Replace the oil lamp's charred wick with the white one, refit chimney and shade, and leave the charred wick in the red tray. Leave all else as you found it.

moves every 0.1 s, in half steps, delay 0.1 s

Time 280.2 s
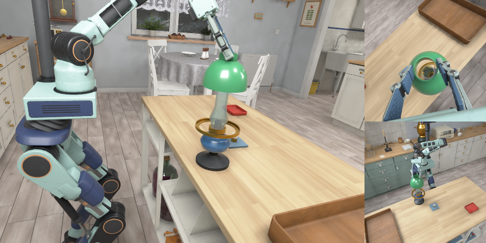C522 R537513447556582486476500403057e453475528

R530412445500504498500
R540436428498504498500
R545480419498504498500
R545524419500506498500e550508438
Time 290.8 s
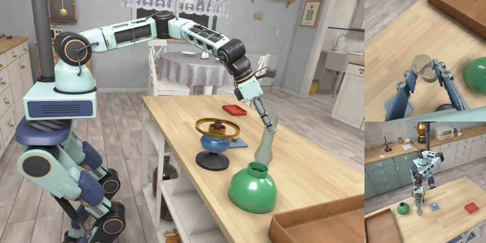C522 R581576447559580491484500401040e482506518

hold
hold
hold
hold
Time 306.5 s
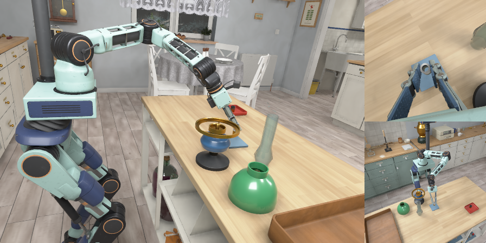C522 R564596490558582505509500400023e462515544

hold
hold
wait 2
R500502500
hold
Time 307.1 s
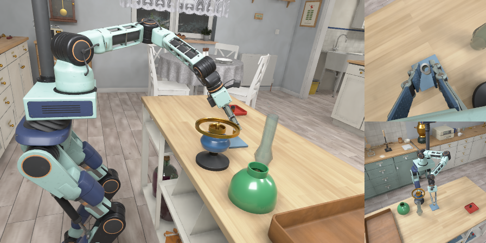C522 R564596490558581505509500400023e462515544

hold
hold
R497470495500504500500
R490438486500506500500e486462501
R479416472500510500500e484450497
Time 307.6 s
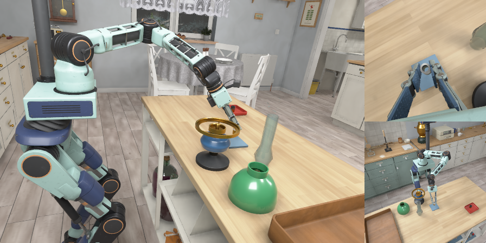C522 R564592489558581504507500400023e461511544

R471416458500512500500e482448497
R465416447500514500500e483450493
R458424439500514502500e488456490
R453432432500514502500e490458488
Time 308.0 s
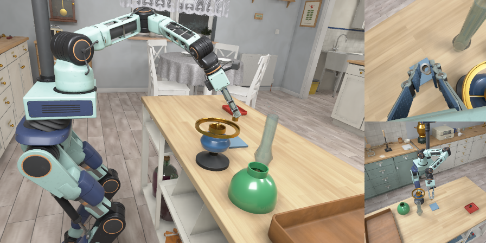C522 R557574479558581499498500400023e457500543

R451442426500514500500e494462487
R447458421500514500500e501470484
R444470417500514500500e506474481
R444492417500514500500e515482476
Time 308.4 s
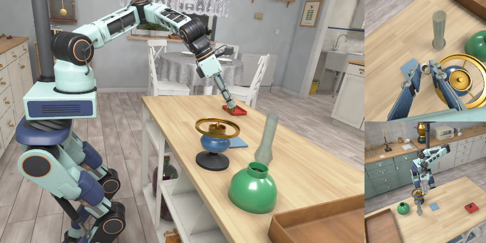C522 R546563463558581493488500401023e457493539

R447512423500512502500e520492477
R465526447498508502500e521504484
R481530472498506502500e516510493
R492522490e508512499
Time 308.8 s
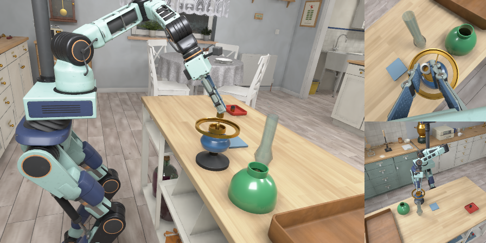C522 R537566449557581489480500402023e461492536

R498508498
hold
hold
R500506500
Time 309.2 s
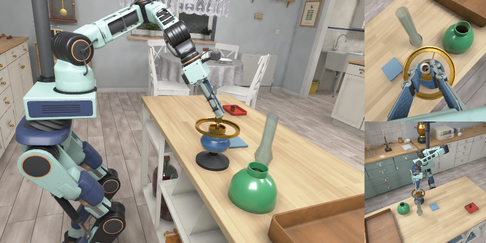C522 R536567449556582488479499402023e461493536

R502512500
R502518500
R500522500
R500524500
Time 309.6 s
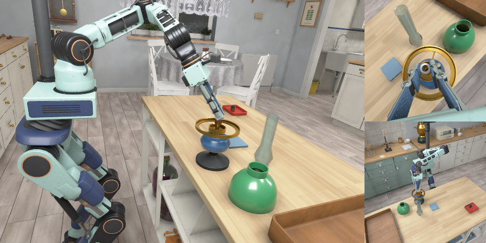C522 R537570449557582488479500402023e462495536

R500524500
R500516500
R500510500
R500504500
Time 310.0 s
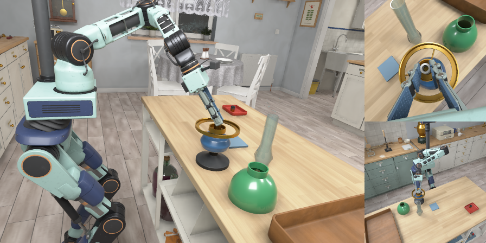C522 R537575449557582488479500402023e463496536

R500502500
hold
hold
R500502500500500500517
hold
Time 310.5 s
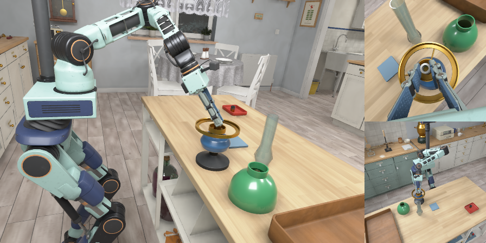C522 R536575449557581488479500402024e463496536

hold
hold
hold
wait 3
R502470500500500500532e494490499
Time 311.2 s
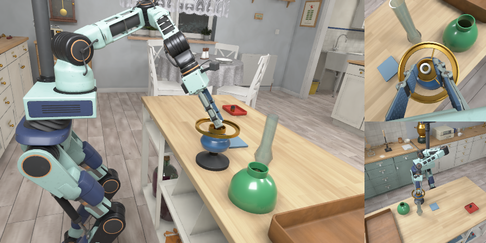C522 R537575449557581488479500402040e464496536

R510442500500498500500e488478498
R534428502e494474489
R559434501502498500500e505480483
R581446501500496498500e521492473
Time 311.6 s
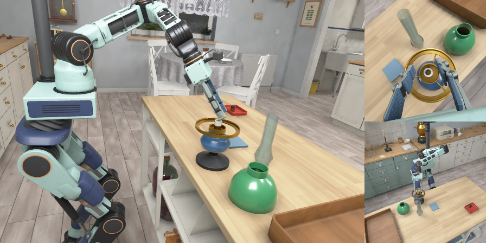C522 R542563449557581488480500402067e463492533

R592464499e532506469
R596480499500496498500e539516466
R591494500e541522467
R569508500500498498500
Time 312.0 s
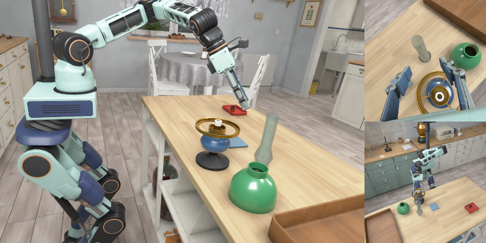C522 R561556449557581490483500401072e471494526

R544516502
R520512502
hold
hold
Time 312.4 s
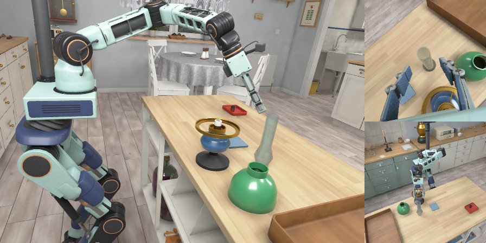C522 R569558449558581490484500401072e474496524

hold
R513522498500500500486
R527542495
R538556493e527538485
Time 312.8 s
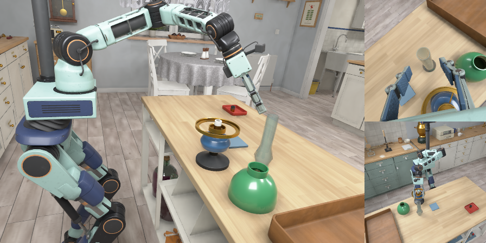C522 R571561449558581490484500401070e476499523

R540556493e528542483
R536550494e523536484
R527542495e519528485
R519528495
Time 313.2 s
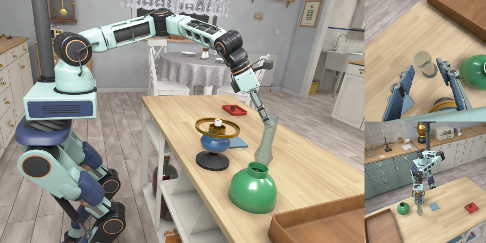C522 R579573447558581490484500401058e481506519

R513520496
R508508499
hold
hold
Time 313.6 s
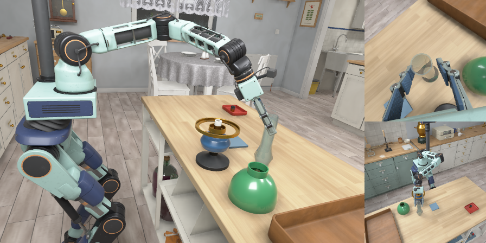C522 R581576447558581490484500401058e482508518

R500500500500500500473
hold
hold
hold
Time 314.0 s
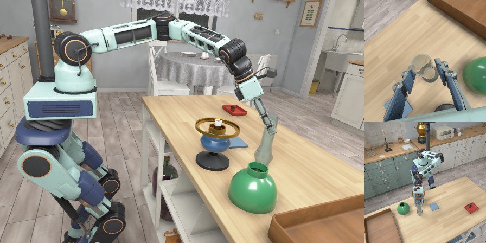C522 R581576447558581490484500401040e482508518

hold
hold
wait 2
R500480500
R500460500
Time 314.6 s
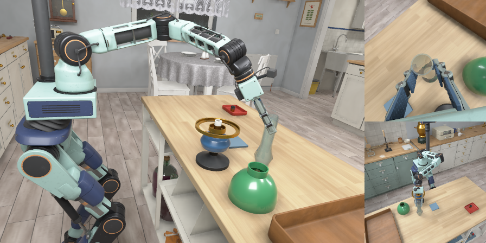C522 R581575447558581490484500401040e482507518

R500454500e494482499
R500464500e496490501
R500480500
hold
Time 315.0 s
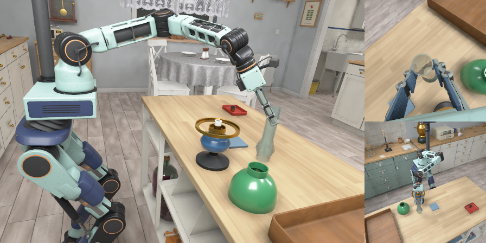C522 R581567447558581490484500401040e481504518

hold
hold
R498468500
R496434501
R487406502e484460499
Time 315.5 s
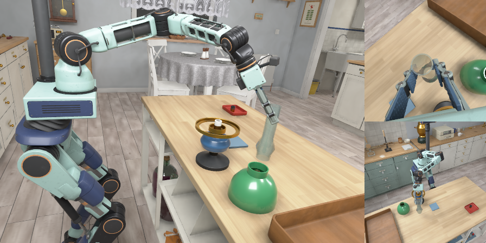C522 R581563447558581490484500401040e480500517

R477400502500502500500e479460504
R465400502e472454509
R453404502e465450512
R439412501500502500500e460452517
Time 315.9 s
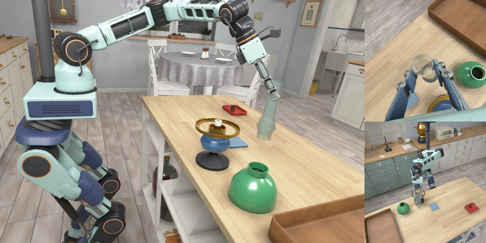C522 R575542447558581490483500402040e474491519

R426422503e453454522
R414440505500502500500e448458529
R406456505e445464535
R397480506e444474539
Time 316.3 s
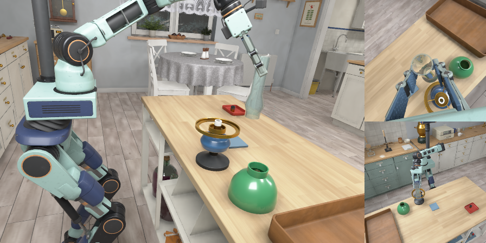C522 R558526448558580489481500402040e462482525

R400506504500502502500
R416540503
R440564503500502502500
R469566500
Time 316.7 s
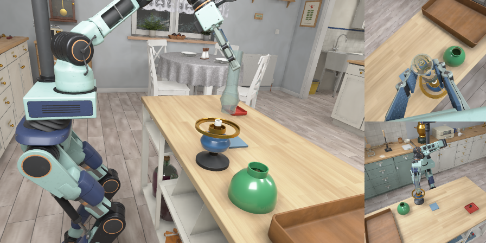C522 R539530448558580488480500402040e453480533

R488550500e506516509
R498526500
hold
R500500500
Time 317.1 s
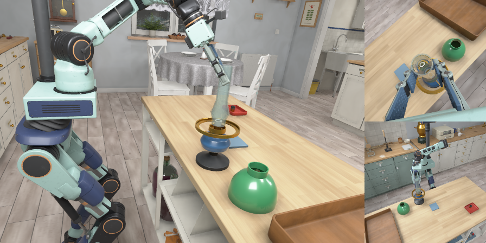C522 R536539448558581488480500402040e454482534

hold
R500500500
R498506500
R498512500
R498518500
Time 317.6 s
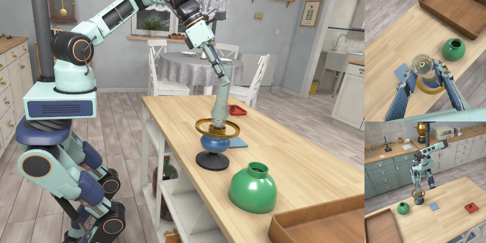C522 R536540448558581488480500402040e454482534

R498520500
R500518500
R500512500
hold
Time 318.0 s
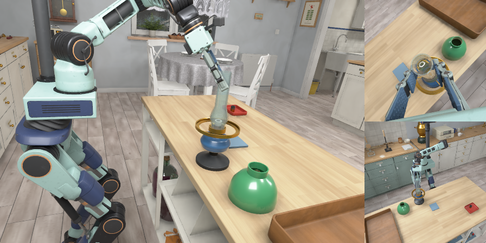C522 R536544448558581488480500402040e454483534

R498502500
hold
hold
R500504500500500502515
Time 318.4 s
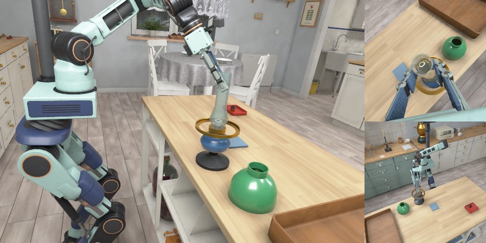C522 R536544448558581488480500402040e454483534

hold
hold
hold
hold
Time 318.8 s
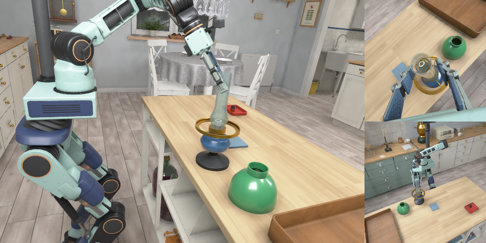C522 R536544448557581488480500402055e455483534

hold
hold
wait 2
R500470500500500500535
R502440498e493486493
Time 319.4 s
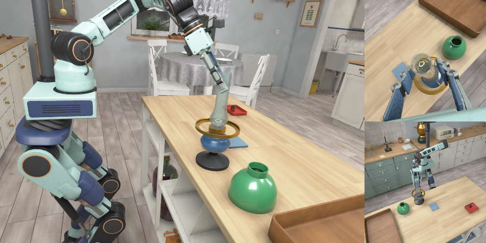C522 R536542448557581488480500402057e454482534

R515430482500502500500e508486481
R531440463502506500500e527486464
R546464437502508500500e547490446
R551490420500508498500e559498434
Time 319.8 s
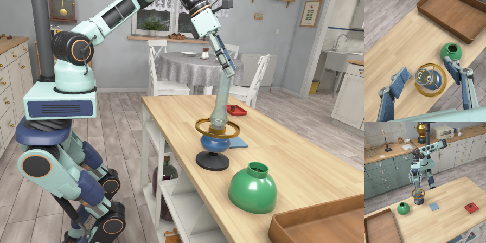C522 R542530441556581486476500403090e459480527

R549518411500508498500e561508432
R538538413500508498500e558518437
R525560419498510500500
R513574427498510500500
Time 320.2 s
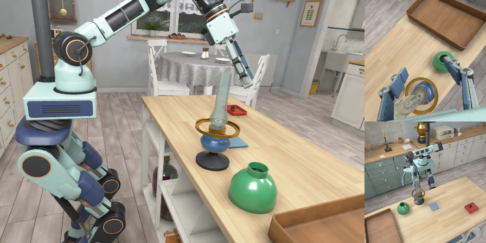C522 R550537422555582483470500405090e472483513

R505588438498510498500
R500596445498510498500e537542474
R500600457500510500500e536548482
R502602466500510500500e533550486
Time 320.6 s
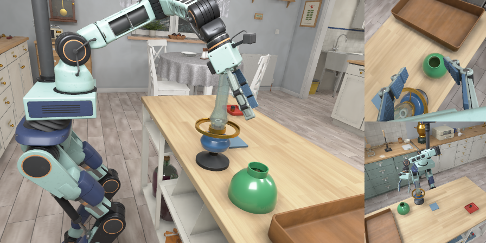C522 R551556411554581479463500407090e480491506

R507600473498510500500e531552487
R510596479498508500500e526552489
R512574488500506500500e520542491
R510550492500504500500e513530494
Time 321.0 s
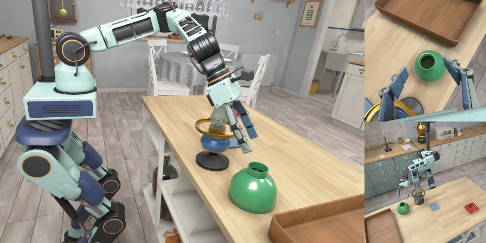C522 R554576406553581476458500409090e486501503

R505524497
hold
hold
hold
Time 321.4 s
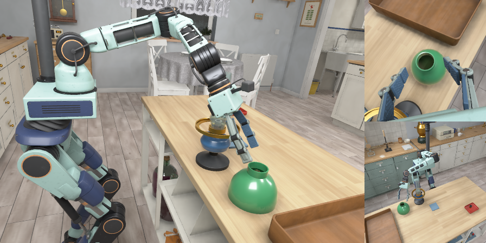C522 R554579405553581475457500409090e487503503

R513520494500500500486
R525540488
R527546487
R525538488e513530486
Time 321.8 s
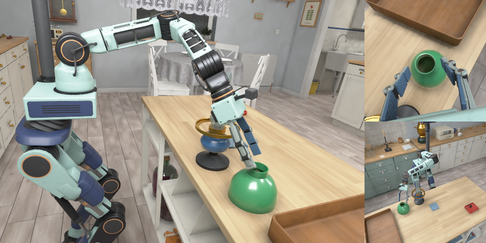C522 R558586403553581475458500409076e489507500

R518528491e510526490
R513520494e508520491
R505510497
hold
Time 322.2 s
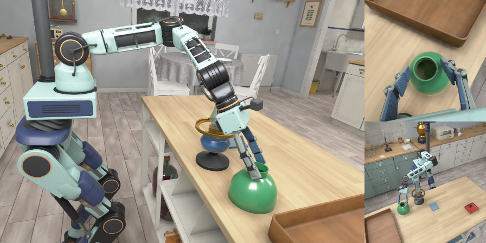C522 R561590402553581475458500409076e491511498

hold
R500498500500500500469
hold
hold
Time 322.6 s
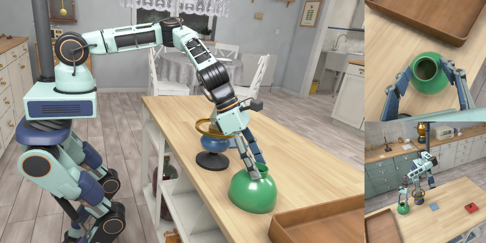C522 R561590402553581475457500409063e491511498

hold
hold
hold
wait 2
R500480500
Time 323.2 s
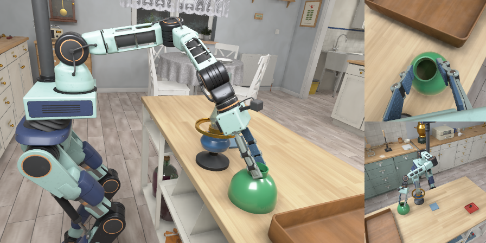C522 R561590402553581475458500409057e491511498

R500460500
R500454500
R500464500
R500478500
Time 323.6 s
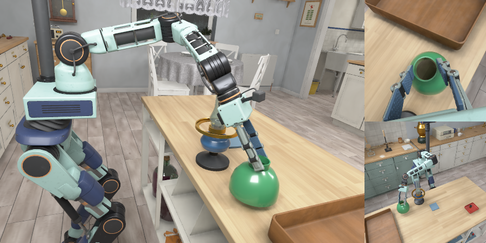C522 R561582402553581475457500409057e490506498

hold
hold
hold
R500466502e495490503
R499430504500498500500e489472506
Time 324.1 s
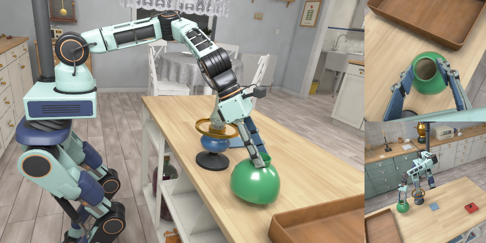C522 R561581402552582475458500409057e489505498

R497400508500496500500e483454505
R494392511500494500500e479448506
R491388515500494498500e474446507
R490388519500494498500e472448507
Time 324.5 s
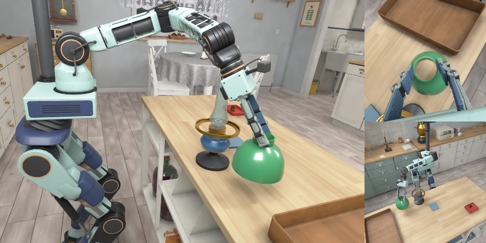C522 R560560404553582477460500408057e485494500

R490390523500492500500e472450509
R489388526500492500500e470452509
R487390528500492500500e468452508
R484392532500494498500e466454510
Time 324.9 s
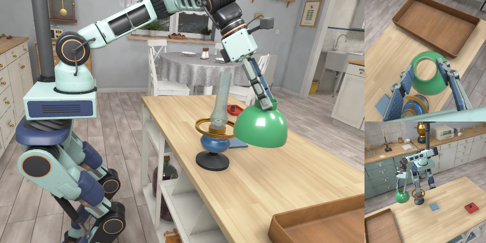C522 R558536409554582480465500406057e478484501

R481392535500494498500e465456512
R478396543500492500500e463460514
R477402549500492500500e462462517
R471408556500492500500e459464523
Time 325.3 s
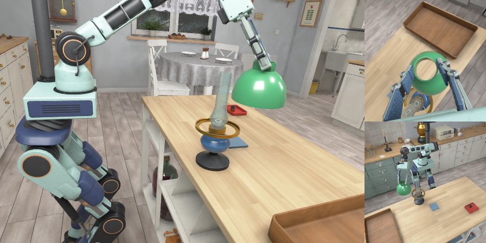C522 R553513417555582482470500405057e470475504

R465422569500492500500e452470538
R459442580500492498500e448480551
R457484588500494498500e449494570
R456526585500494500500e453510579
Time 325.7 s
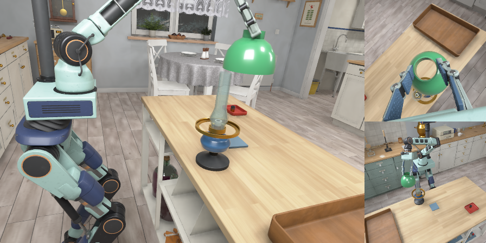C522 R545498432557581485475500403057e459471516

R464564575500494502500
R471588560500494502500
R481596537
R489594518502498502500e499528530
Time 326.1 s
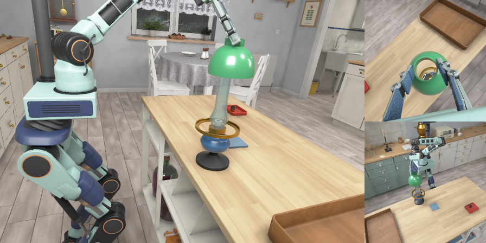C522 R538513447558581487479500402057e452476530

R495574505502498502500e507522516
R498554502
R498526502
hold
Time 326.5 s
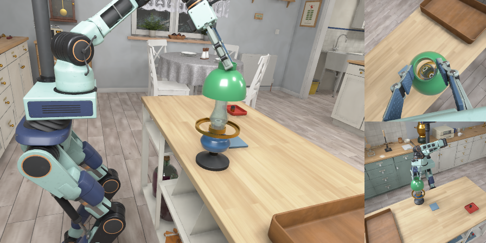C522 R537528448557581488480500402057e453479532

R498498500
hold
hold
R500498500
R500512500
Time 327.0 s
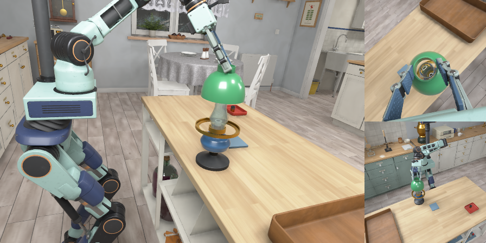C522 R536528448557581488480500402057e453479532

R500538500
R500560500
R500572500e512524510
R498574500e517528509
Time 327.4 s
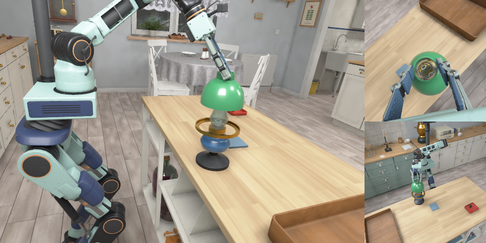C522 R537538448557581488480500402057e455482534

R498572500e515524507
R498558502e511518504
R498542500
R498528500
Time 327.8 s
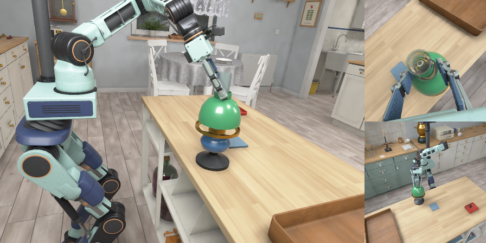C522 R537552448557581488480500402057e457487535

R500522500
R500514502
hold
R498500500
